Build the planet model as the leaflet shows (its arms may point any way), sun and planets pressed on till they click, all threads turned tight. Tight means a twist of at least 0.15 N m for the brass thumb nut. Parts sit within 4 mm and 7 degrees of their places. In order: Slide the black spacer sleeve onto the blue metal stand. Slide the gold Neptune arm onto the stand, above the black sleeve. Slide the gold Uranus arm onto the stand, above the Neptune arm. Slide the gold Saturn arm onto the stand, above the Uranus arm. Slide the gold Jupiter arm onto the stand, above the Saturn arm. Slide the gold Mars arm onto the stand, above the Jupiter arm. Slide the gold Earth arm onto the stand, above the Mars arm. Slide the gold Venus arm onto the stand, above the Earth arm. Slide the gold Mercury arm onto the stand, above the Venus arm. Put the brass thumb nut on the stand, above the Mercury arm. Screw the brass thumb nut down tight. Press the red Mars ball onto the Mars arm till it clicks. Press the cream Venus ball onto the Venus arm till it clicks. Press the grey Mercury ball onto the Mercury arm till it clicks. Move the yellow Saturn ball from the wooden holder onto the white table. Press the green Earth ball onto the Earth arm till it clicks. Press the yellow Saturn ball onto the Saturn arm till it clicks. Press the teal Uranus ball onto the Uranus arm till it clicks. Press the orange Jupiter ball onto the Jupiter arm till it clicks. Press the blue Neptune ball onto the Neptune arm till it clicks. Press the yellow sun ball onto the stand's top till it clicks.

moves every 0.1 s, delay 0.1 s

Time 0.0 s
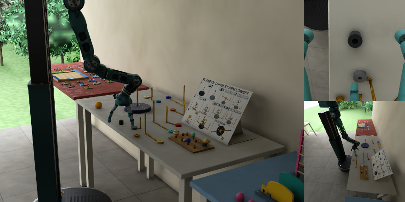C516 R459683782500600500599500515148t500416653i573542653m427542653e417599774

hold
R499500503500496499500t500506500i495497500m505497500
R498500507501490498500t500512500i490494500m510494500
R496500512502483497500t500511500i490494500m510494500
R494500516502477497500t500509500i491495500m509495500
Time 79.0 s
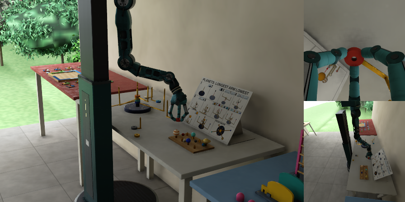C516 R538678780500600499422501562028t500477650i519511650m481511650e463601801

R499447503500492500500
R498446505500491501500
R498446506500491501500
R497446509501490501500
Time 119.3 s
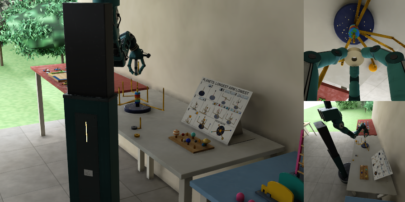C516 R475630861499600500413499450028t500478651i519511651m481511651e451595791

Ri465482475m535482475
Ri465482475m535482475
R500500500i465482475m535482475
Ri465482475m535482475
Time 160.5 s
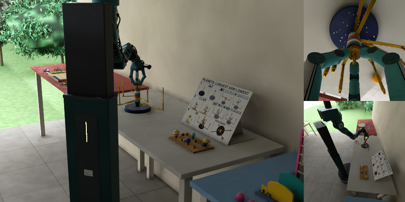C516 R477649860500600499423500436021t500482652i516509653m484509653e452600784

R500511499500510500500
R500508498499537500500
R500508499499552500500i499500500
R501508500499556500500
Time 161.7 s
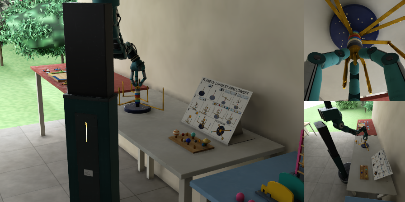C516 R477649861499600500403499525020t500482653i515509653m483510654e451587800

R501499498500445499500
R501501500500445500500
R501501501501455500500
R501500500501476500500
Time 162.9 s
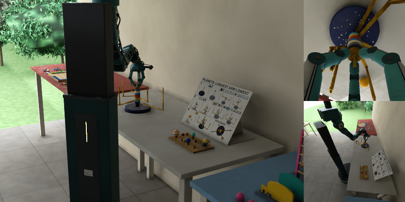C516 R477650860500600500425500434020t500482653i516509652m485509651e452599786

R500508500499554500500m499500502
R500508500498556499500
R500508500498554499500
R501508500499550500500m498501503
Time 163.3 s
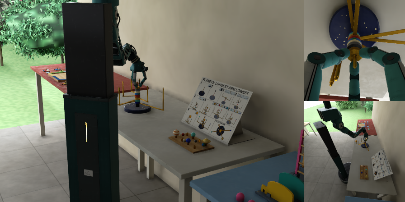C516 R476650861499600501400499495020t500482653i517510653m486508651e451592794

R501503499499535500500i499499500m497502503
R501497499
R501496500498488500500m496502503
R500496500499462500500
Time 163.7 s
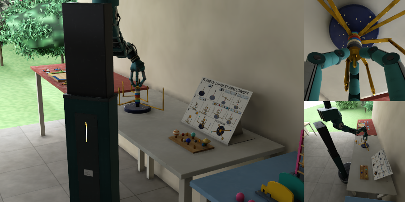C516 R477649861499600500409499541020t500482653i516509653m484509653e452584802

R499498498500448500500m500500499
R500499498501445499500m501499498
R501500499501445499500
R501501500500445500500
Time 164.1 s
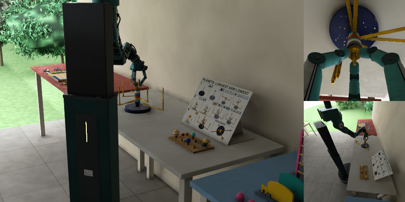C516 R477649860500600500402499478021t500482653i516509653m483510653e451595792

R501505500500461500500
R501511500501484500500
R500511499500513500500
R500509499499538500500m500500501
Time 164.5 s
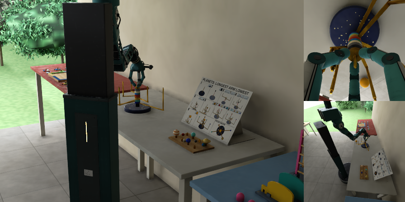C516 R477650861500600500428500430020t500482653i516509653m484509652e452601784

R499509500499552500500
R499509500499557500500
R500509499499555500500
R500508499498552500500m499501502
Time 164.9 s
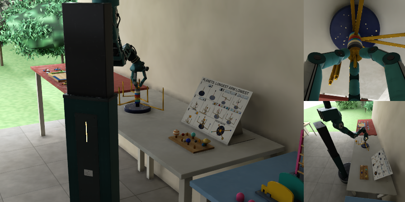C516 R477650861499600501400499499020t500482653i517510652m485509651e451590797

R499505499498542500500
R499499499498522499500
R500496500499497499500m498501502
R500496500500470500500m498501502
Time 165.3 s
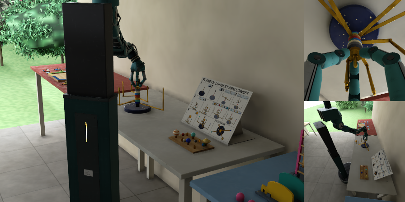C516 R477650861499600500409499542020t500482653i516509653m484509653e452583803

R500497498500452500500m499500500
R500498497500445499500m501500499
R500500498500444499500
R501501500500445500500
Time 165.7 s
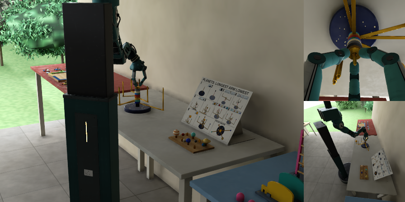C516 R476648860500600500403500474020t500482653i516509653m484509653e451597790

R501504501500455500500
R501510500501477499500
R500511499501504500500
R500509498500531501500
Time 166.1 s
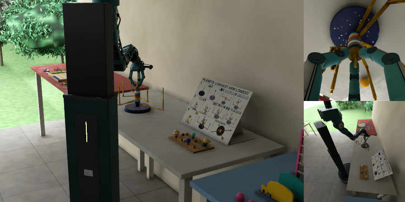C516 R477650861501600500428501431020t500482653i516509652m484509652e452600785

R500509499498549501500
R500509500498556500500
R500509500498556500500
R500509499499553499500
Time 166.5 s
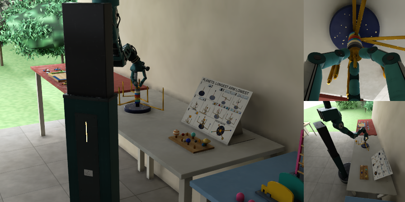C516 R477650861499600501402499483020t500482653i516509652m485509651e451594792

R500507499498547499500m499501502
R500501499498529499500m498501502
R500496500499505499500
R500496500499477500500
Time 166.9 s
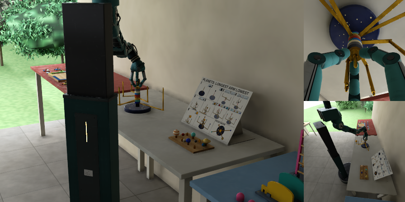C516 R477650861499600500410499543020t500482653i516509653m485509652e452583803

R500497499499456500500
R500498497500446499500m500500499
R500499498501445500500
R501500499500445500500
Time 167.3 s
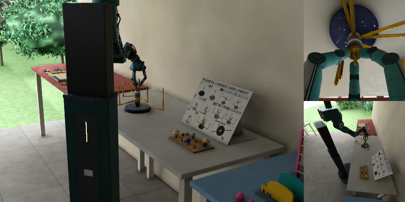C516 R476649861499600499400499490020t500482653i516509653m483510653e451593794

R501502500500449499500
R501508500501470499500
R501512500501495500500
R500509499500524501500
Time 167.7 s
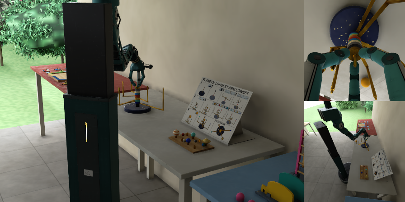C516 R477650861501600500428500431020t500482653i516509652m484509652e452600784

R500509499499545501500
R500508500499555500500m501500501
R500508500498557500500
R500508500498554500500i500500501m500500502
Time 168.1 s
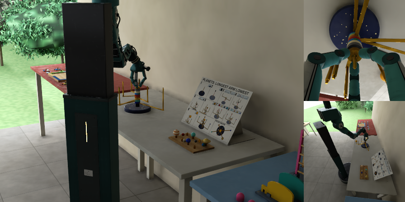C516 R477650860499600501401499486020t500482653i516509652m484509651e451592795

R500507500498550499500
R500502499499534499500
R500496499m498501502
R500495500499486499500m498501502
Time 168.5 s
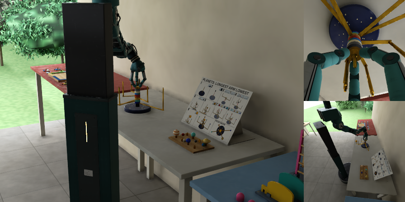C516 R477650860499600501409499541020t500481653i516510653m485509652e452582803

R500496500499461499500
R500499497499448500500m500500499
R501499497500444500500i500500499
R501500499501444500500
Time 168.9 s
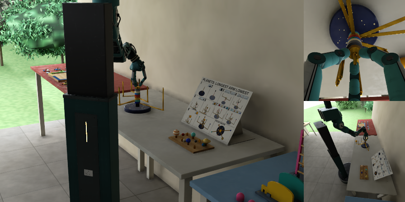C516 R476649860499600499401499487020t500482653i516509653m484509653e451595792

R501500500501446499500
R501500500500463499500
R501500500500485499500
hold
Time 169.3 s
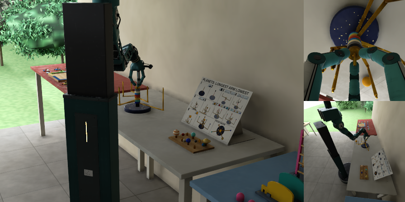C516 R477649860500600499427500432020t500482653i516509652m484509652e452600785

hold
hold
R500507499500500501500
R500513499500504502500
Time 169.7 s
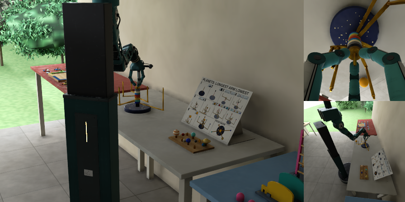C516 R477649861501600500429500430020t500482653i516509652m484509652e452601784

R500510499500523501500
R501508499500544500500
R500508500499554500500i500500501
R500508500498556500500m500500502
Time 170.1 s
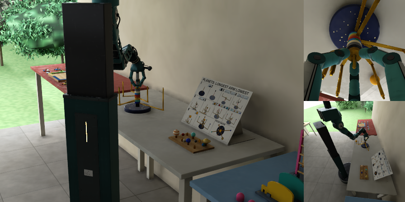C516 R476650860499600502406500465020t500482653i516509652m484509651e451596790

R500508500498555500500
R501507500499552500500m499501503
R501502499499535500500
R501496499498512499500i499499500
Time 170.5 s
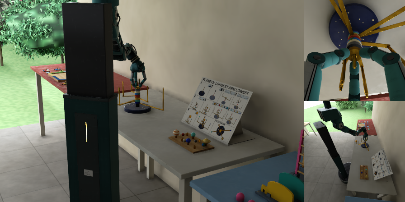C516 R476650861499600502408498539020t500481653i517510653m485508652e452583802

R501496500498483500500m498501502
R500497500499458500500m499501500
R500498498500446500500m500500499
R500499498501444500500
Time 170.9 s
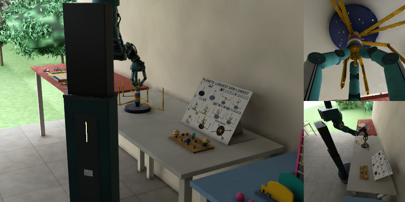C516 R477649861499600500400499505020t500482653i516509653m483510654e451592794

R501500499501444500500
R501501500501447499500
R501506500501466499500
R500512500500490500500
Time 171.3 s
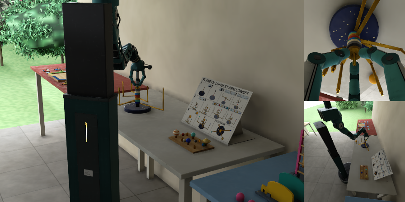C516 R477649860499600500425500433020t500482653i516509653m484509653e452601784

R500510499500518501500
R500509499499542500500
R500509499498554500500
R500509500498557500500
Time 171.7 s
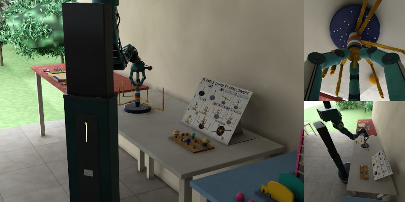C516 R477650860499600501407499462020t500482653i516509652m484509652e451596790

R500509500499557500500m500500501
R500508499499554499500
R500503499498537499500
R500497499498515499500
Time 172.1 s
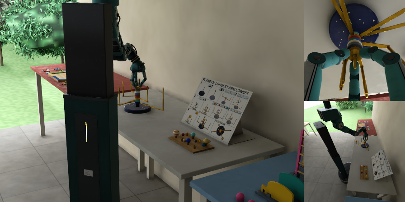C516 R477650860499600502405498531020t500482653i516510652m485509652e452585801

R500496500499486500500m499501501
R500497500500461500500
R500498498500448499500
R500498497500444499500
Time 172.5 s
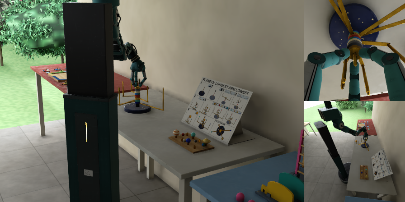C516 R477649861499600501400499507020t500482653i516509653m484509653e451592794

R501499498500444500500
R501501500500446500500
R501506501501463499500
R501512500501486499500
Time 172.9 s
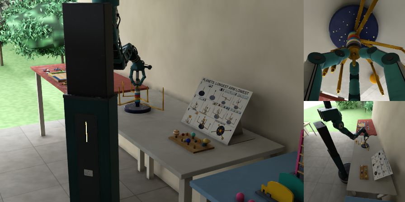C516 R476649860499600499420499440020t500482653i516509653m484509653e452600786

R500511499500516500500
R500509499499541501500m501500500
R500509500499553501500
R499508500499557500500i501501501
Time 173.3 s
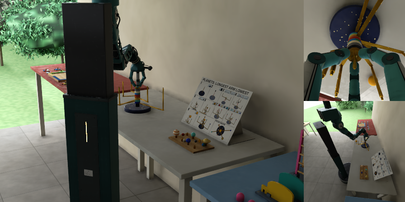C516 R477650860499600501408499461020t500482653i515509652m484510652e451596790

R499508500499557500500
R499508500499555500500
R500503499498539499500
R500497500498517499500
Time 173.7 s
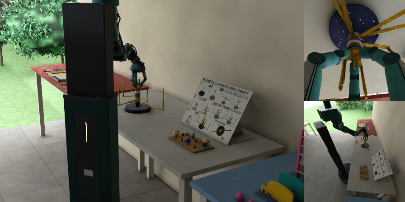C516 R477650860499600502407498537020t500482653i516509652m484509652e452583802

R500495500499489499500
R500496500500463500500
R500498497500449500500
R501498497500445499500
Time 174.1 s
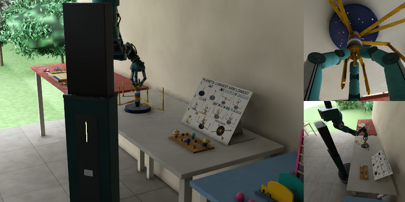C516 R476649861499600501400498509020t500482653i517510653m484509653e451592795

R501500499500444499500
R501501500500445500500
R501506500501461500500
R501511500501484500500
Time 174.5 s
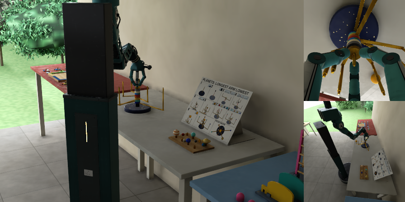C516 R477649860499600500424499435020t500482653i517510653m484509653e452601784

R500511499500513500500
R500509498499538500500
R500509499498553500500i499499499m499501501
R501508500498557500500
